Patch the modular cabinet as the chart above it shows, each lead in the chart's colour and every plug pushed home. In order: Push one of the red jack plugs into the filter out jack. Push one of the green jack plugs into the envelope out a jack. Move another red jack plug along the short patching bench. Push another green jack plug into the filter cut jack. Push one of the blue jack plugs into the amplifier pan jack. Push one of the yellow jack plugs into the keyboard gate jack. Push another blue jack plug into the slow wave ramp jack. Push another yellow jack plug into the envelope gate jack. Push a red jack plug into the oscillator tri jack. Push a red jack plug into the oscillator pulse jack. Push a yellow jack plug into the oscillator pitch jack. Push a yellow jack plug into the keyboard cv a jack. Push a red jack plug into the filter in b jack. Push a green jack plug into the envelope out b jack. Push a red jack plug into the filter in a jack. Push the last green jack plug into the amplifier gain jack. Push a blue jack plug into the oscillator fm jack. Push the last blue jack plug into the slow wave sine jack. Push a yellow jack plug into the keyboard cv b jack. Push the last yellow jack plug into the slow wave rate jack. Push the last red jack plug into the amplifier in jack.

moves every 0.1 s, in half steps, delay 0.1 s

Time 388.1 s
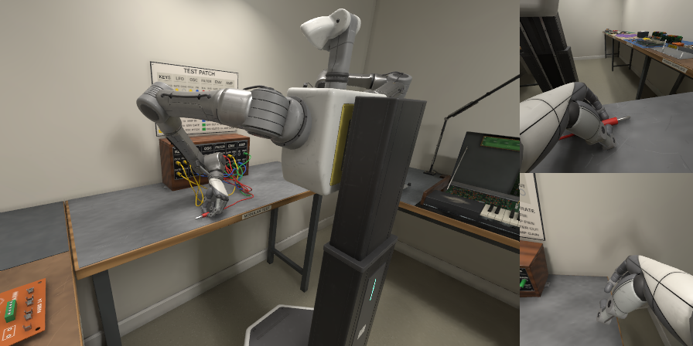C518 R553531575474597495479500598005t517535623i519566623m507547580r489544571e658481535 L453613447464585461427500569001t518462622i519436624m507453580r489456571e418511444

L500496497t503474487i506525483m500500496r500500497
L500492497t502479491i504521488m500500497r500500497
L501482498t501484494i503516492m500500497r500500497
L501470498t501489496i502511495m500500497r500500497
L506454505t501488496m500500497r500499497
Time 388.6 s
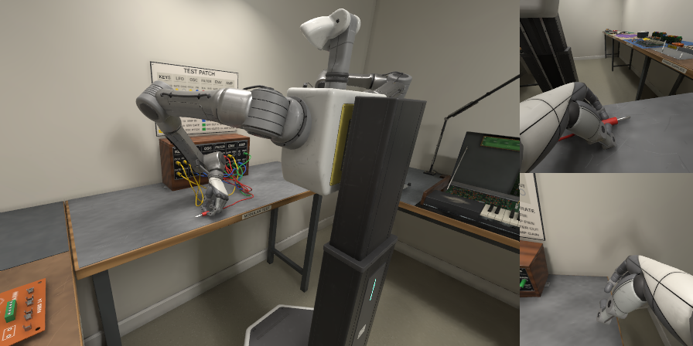C518 R553531575474597494479500598005t517535623i519566623m507547580r489544571e658481535 L453611447464585461427500569000t518461621i519438623m507453575r489456567e417510443

L510438516t501488496m500500497r500499497e506456505
L519424530502508501500t501488496m500500497r500499497e515444519
L529416546503522503500t501487495i503513494m500500497r500499497e530440539
L538418560505536504500t501484493i503516492m500500497e548442563
L543424569506544505500t501481492i503518490m500499498r500499498
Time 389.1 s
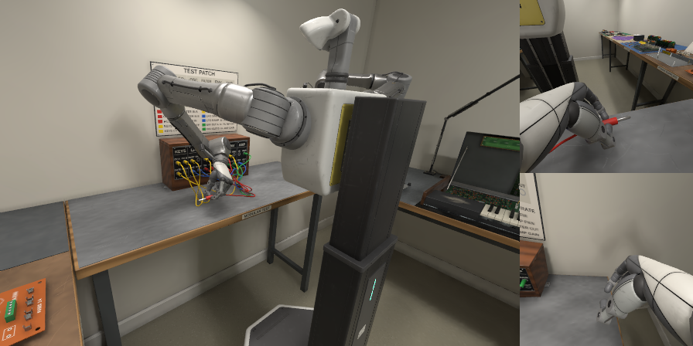C518 R553531575474597495479500598005t517535623i519566623m507547580r489544571e658481535 L457595454460585465432498573000t518461622i519437623m507453570r489455562e420498446

L543434572507550504500t502480491i503519489m500499498r500499499
L542446571507552504500t502479491i504520489
L539454568509552502500t502480491
L537460567509552502500t502479491
L536464568509554502500t502479491i504519489
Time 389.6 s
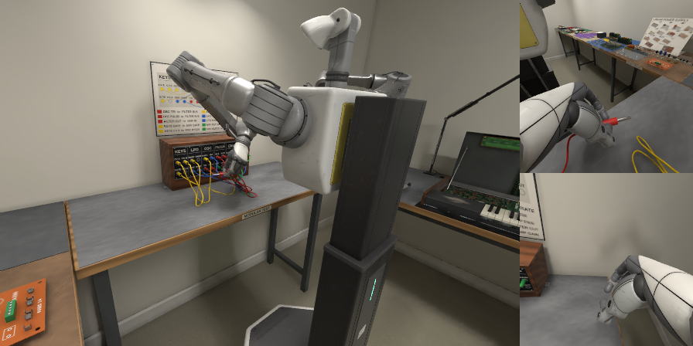C518 R553531575474597494479500598005t517535623i519566623m507547580r489544571e657481535 L468579474448585491470491595000t518461622i519438623m507452567r489454560e437485463

L534470567510554501500t502479491
L533472569511552499500t502479491
L532474570511552499500t502478490i504521488
L530478572510554498500t502477489i504522487e551472521
L529482573510554498500t503474488i505524485
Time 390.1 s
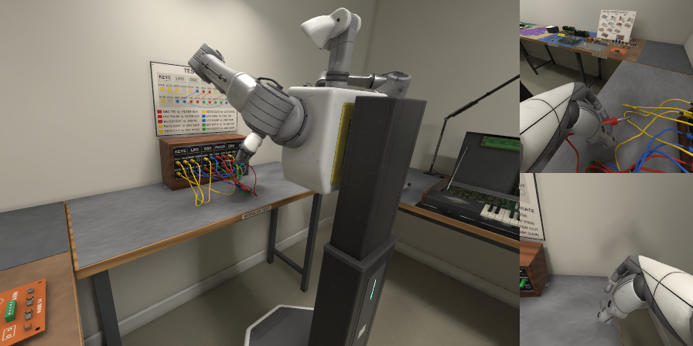C518 R553531575474597494479500598005t517535623i519566623m507547580r489544571e657481535 L477571494451584523517483597000t518461622i519438623m507452567r489454560e452477472

L528484580511552496500t503473487i505525484
L529488589510552495500t503473487
L526496595508552494500t503473487i505525484
L522502602508550494500t503473486
L517514605507540495500t503473486
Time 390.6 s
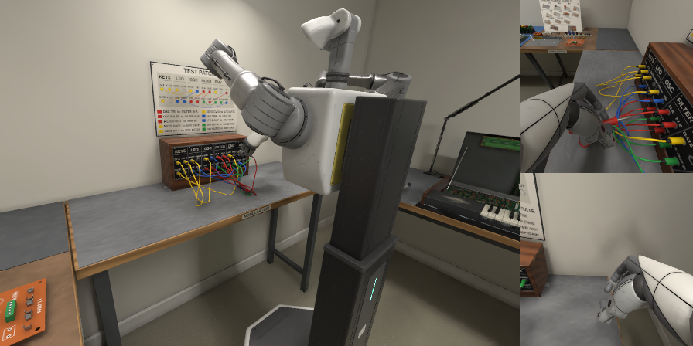C518 R553531575474597495479500598005t517535623i519566623m507547580r489544571e657481535 L486568518472583548558475577000t518460622i519438623m507452567r489454560e461473476

L509526606505528497500t503473486
L501536596505516497500t503473486
L491540577t503473486
L487540555t503473486
L483532535t503473486
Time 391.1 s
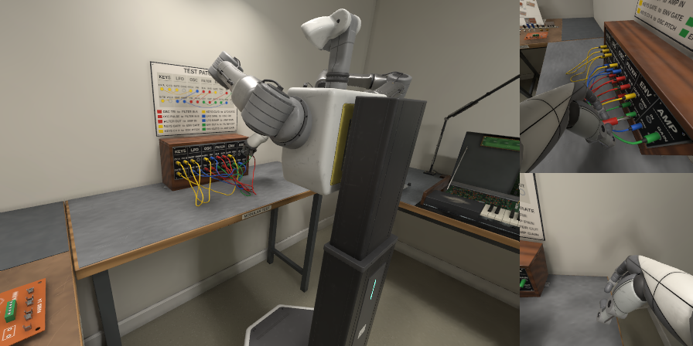C518 R553531575474597495479500598005t517535623i519566623m507547580r489544571e657481535 L488575544486582555573471562000t518460622i519438623m507452567r489454560e466482482

L486524519t503473486
L491514508t503473486
L496506502500500500500t503473486
Lt503473486
Lt503473486
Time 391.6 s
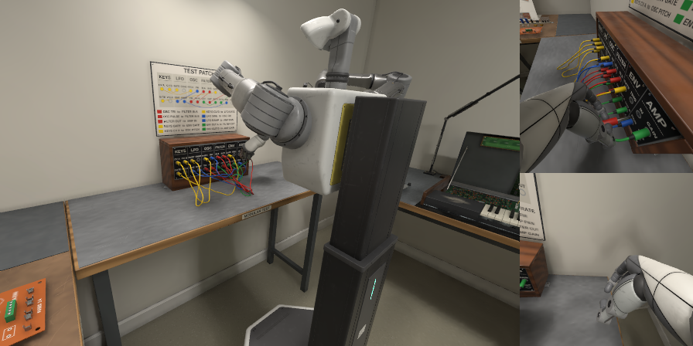C518 R553531575474597495479500598005t517535623i519566623m507547580r489544571e657481535 L486581550486582556573471562000t518460622i519438623m507452567r489454560e467488484

Lt503473486
Lt503473486
Lt503473486
Lt503473486
L498498496t503473486
Lt503473486
Lt503473486
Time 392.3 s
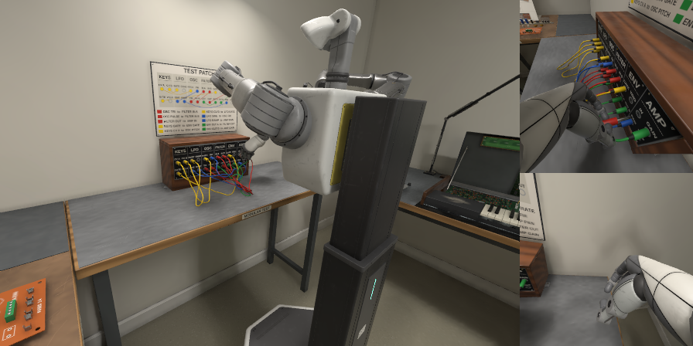C518 R553531575474597494479500598005t517535623i519566623m507547580r489544571e657481535 L486581550486582556573471562000t518460622i519438623m507452567r489454560e467488484

Lt503473486
Lt503473486
Lt503473486
L497498503500496500500t503473486
L493498508500492500500t503473486
L492498509500492500500t503473486
L491498511t503473486
L489498509501498498500t503473486
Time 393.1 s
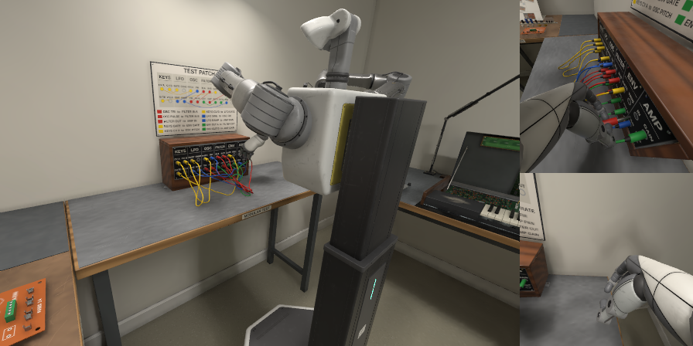C518 R553531575474597495479500598005t517535623i519566623m507547580r489544571e657481535 L484581552483582555571471565000t518460622i519438623m507452567r489454560e468490485

L491498508t503473486
L493498505t503473486
L496498502502500501500t503473486
L497498500t503473486
Lt503473486
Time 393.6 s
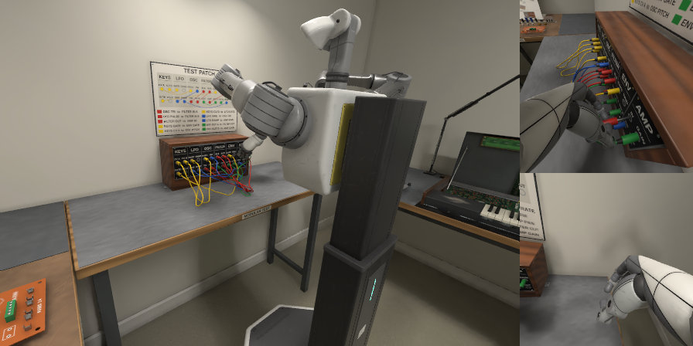C518 R553531575474597495479500598005t517535623i519566623m507547580r489544571e657481535 L482581554483582555570471565000t518460622i519438623m507452567r489454560e467491485

Lt503473486
Lt503473486
Lt503473486
Lt503470483i506527481
L495498503t504468481i507529479
L486498509t504467481
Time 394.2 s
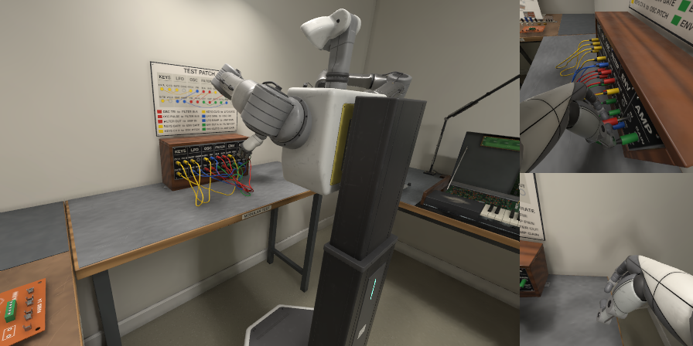C518 R553531575474597494479500598005t517535623i519566623m507547580r489544571e657481535 L482581555483582555570471565000t518460622i519438623m507452567r489454560e467491485

L483498514t504467481
L483498514t504467481
L480498517t504467480
L479498518t504467480
L479498518t504467481
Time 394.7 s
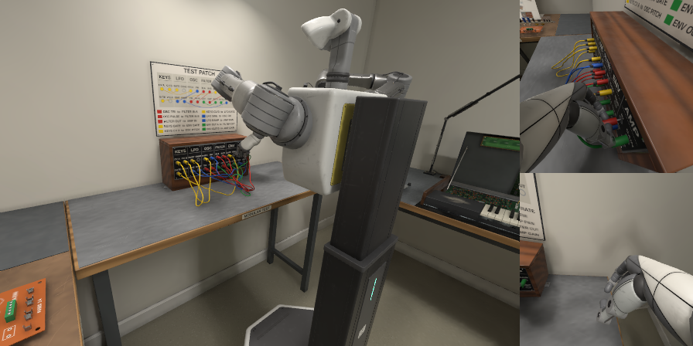C518 R553530575474596495479500598005t517535623i519566623m507547580r489544571e657481535 L479581558483582555570471565000t518460622i519438623m507452567r489454560e467492486

L484498515t504467481
L488498508t504467481
L488498508t504468481i507530478
Lt504468481
Lt504468481
L489498506t503475487i505524485
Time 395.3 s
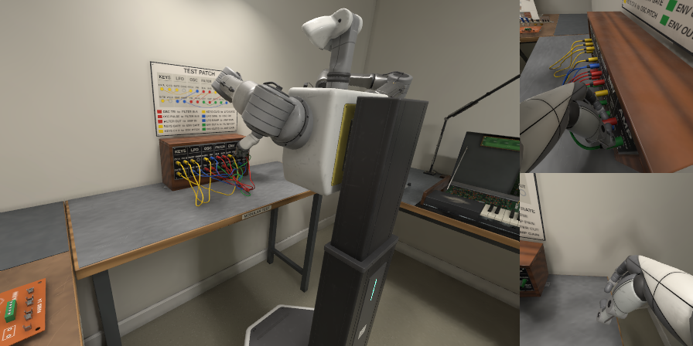C518 R553530575474596495479500598005t517535623i519566623m507547580r489544571e657481535 L478581560483582555570471565000t518460622i519438623m507452567r489454560e467494486

L493498502t501491497i502509496
L500498497500500500500t500501500i500500501
L501498496i500499500
L501496496
L502490491t500500499i500499500
L505480486t500501500i500499500
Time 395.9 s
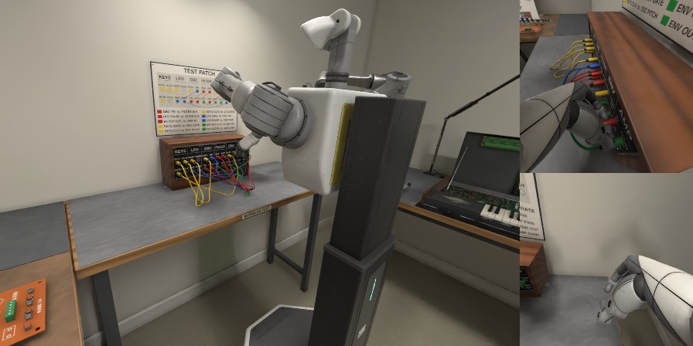C518 R553531575474597494479500598005t517535623i519566623m507547580r489544571e657481535 L478581560483582555570471565002t518462622i519436623m507452567r489454560e467493486

L510466474496500505500
L519454463491500511500m500501504r500501503
L534444452486500517500t500501500m500501506r500501506
L546440444479500521500t500501500i500499500m500500508r500501506
L550442446477500523500t500501500m500500507r500501506
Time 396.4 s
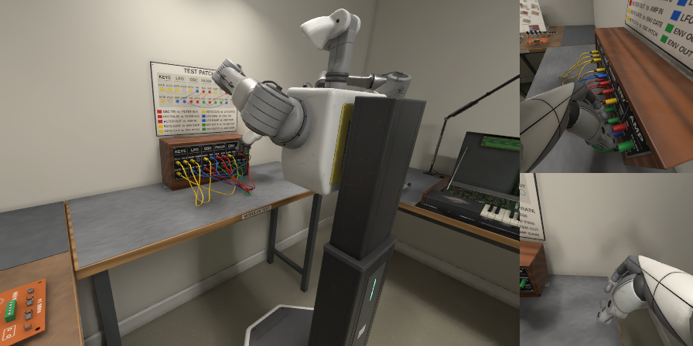C518 R553531575474597495479500598005t517535623i519566623m507547580r489544571e657481535 L481572553478583550572479566003t517463622i519435623m507453571r489455563e470485485

L551450451480500520500m500500506r500501505e562468509
L540462463488498514500t500501500i499499500m500501504r500502504
L528476474492498509500m500500502
L513488485m500500501
Lr500500501
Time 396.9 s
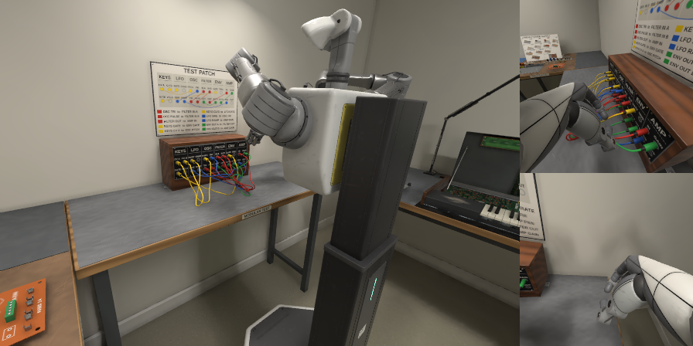C518 R553531575474596494479500598005t517535623i519566623m507547580r489544571e657481535 L492561542465585539573499568005t517464622i518434623m507453579r489457571e481477485

hold
hold
Rt500498500i499502500 L495488488500502500500t500503500i500498500
Rt499495500i499505500 L484478478498506499500t499506500i499494500
Rt499492500i499508500 L466472463498508499500t499509500i499491500
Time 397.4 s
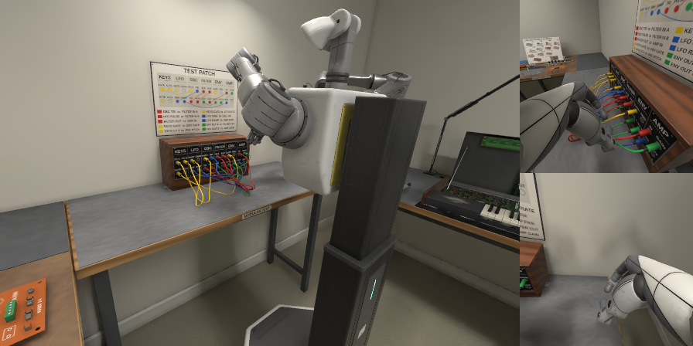C518 R553531575474597494479500598005t517535623i519566623m507547580r489544571e657481535 L492560540465586538574500568006t517465622i518433623m507453579r489457571e481476485

Rt498490500i498510500 L453472448497512497500t498511500i498490500m500500501
Rt498489500i498511500 L434468432497518497500t498511500i499489500
Rt498488502i499511502 L422466419495524496500t498512504i499489504
Rt497488505i499511505 L418466412493528496500t498510506i500489507
Rt498489508i500510508 L418466412493530496500t497511510i500489510
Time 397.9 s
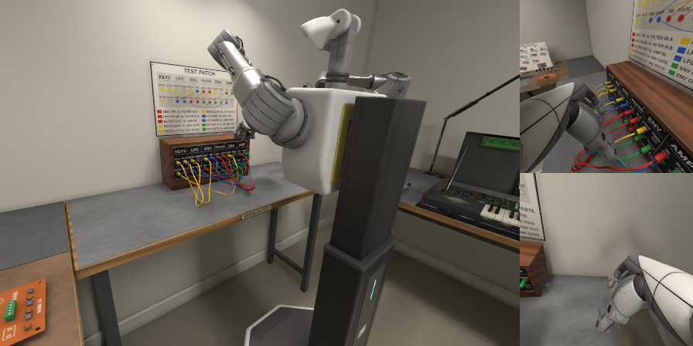C518 R553531575474596494479500598026t515521623i516581624m507547580r489544571e657481535 L479553527473587541583499556028t515480623i516418624m507453580r489457571e464463473

Rt498491508i500509509 L418468412490532496500
Rt499495505 L416470411490534496500t499505504e414460380
Rt499497502 L418472412491536498500
Rt500500501 L418472412490538499500
Rt500499501 L418472412489538498500t500501500
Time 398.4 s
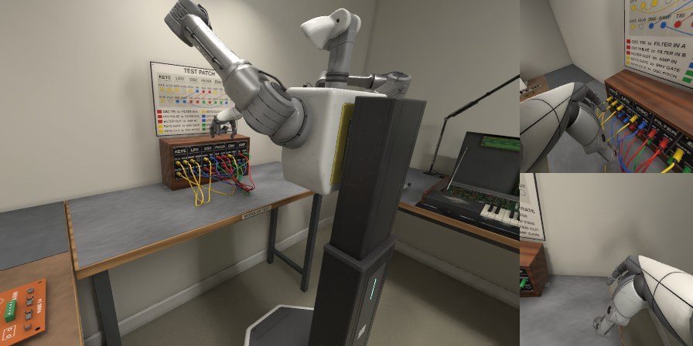C518 R553531575474596494479500598045t512509633i516594635m507547580r489544571e657481535 L457545505488591541596499529045t512491633i516407634m507453580r489457571e440452442

L416472414490536499500
Rt500499500 L416474414490536499500e454514319
L418474412492536501500
L419474413490534502500
L418474412490532502500
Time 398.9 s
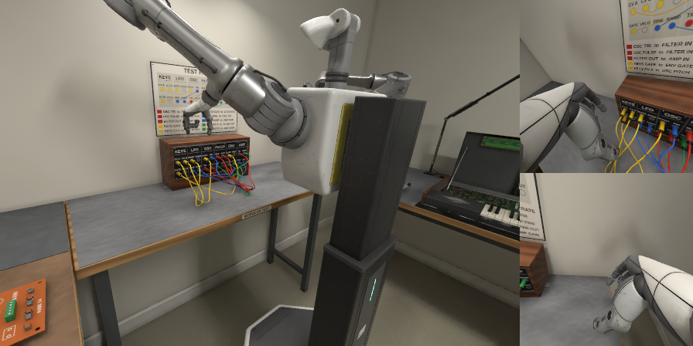C518 R553531575474596494479500598046t512508633i516594635m507547580r489544571e658481535 L436538483502594534600499495046t512492633i516407634m507453580r489457571e424454395

L418474412492530501500
L418476415493528502500
L428480424495522503500
L442484436496518502500
L459486453497512503500
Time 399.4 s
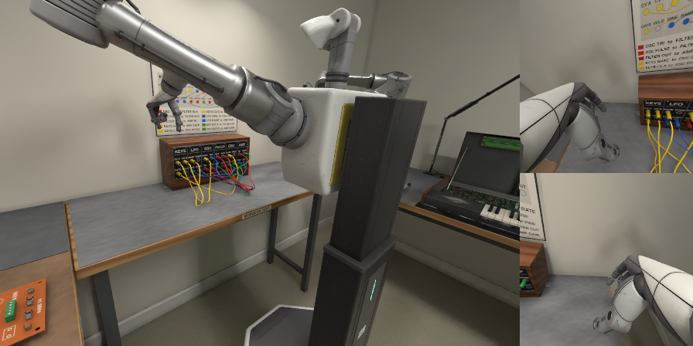C518 R553530575474596495479500598046t512508633i516594635m507547580r489544571e657481535 L415533461509596526595500469046t512492633i516407634m507453580r489457571e426472354

L469488468499508502500
L482492481
L492496488
L498498493499500502500
hold
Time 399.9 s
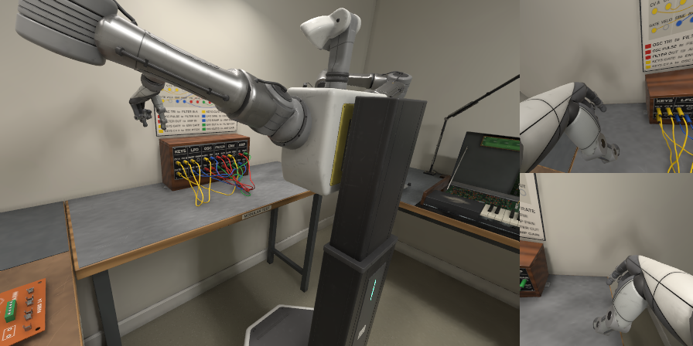C518 R553530575474597495479500598046t512508633i516594635m507547580r489544571e657481535 L408530454510596524593500463046t512492633i516407634m507453580r489457571e429479344

hold
hold
hold
L503500500
R504498498
hold
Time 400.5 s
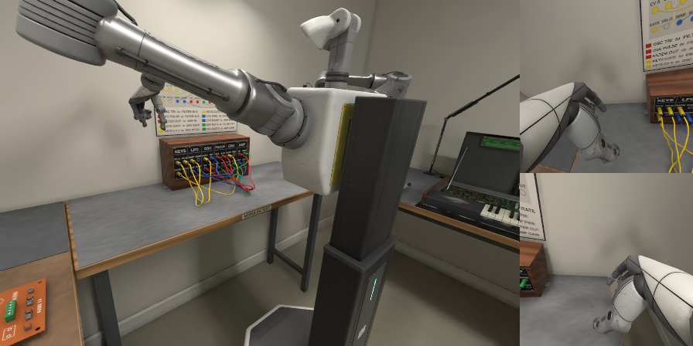C518 R553530575474597495479500598046t512508633i516594635m507547580r489544571e657481535 L408531453509597524593500463046t512492633i516407634m507453580r489457571e429479344

hold
hold
hold
hold
hold
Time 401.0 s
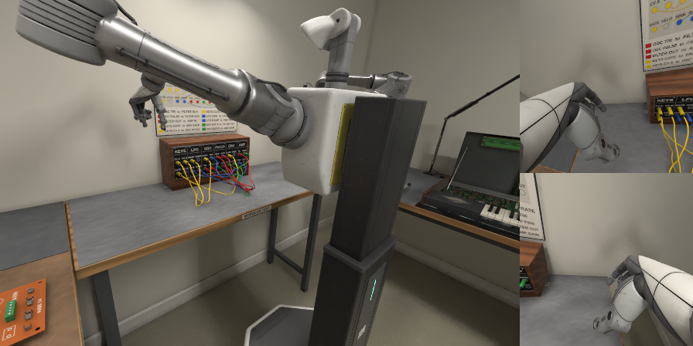C518 R553530575474597495479500598046t512508633i516594635m507547580r489544571e658481535 L408531454509597524593500463046t512492633i516407634m507453580r489457571e429479344

hold
hold
hold
hold
hold
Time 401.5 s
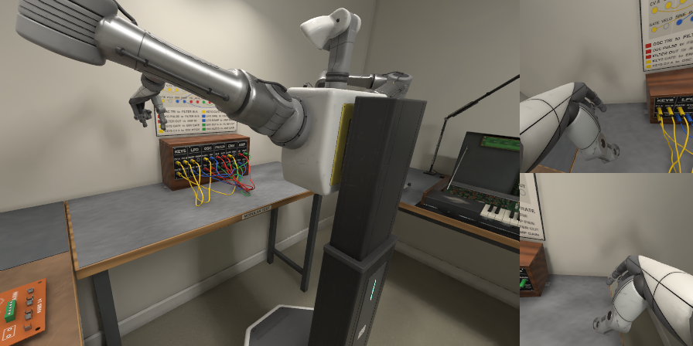C518 R553530575474597495479500598046t512508633i516594635m507547580r489544571e658481535 L408531454509597524593500463046t512492633i516407634m507453580r489457571e429479344

done
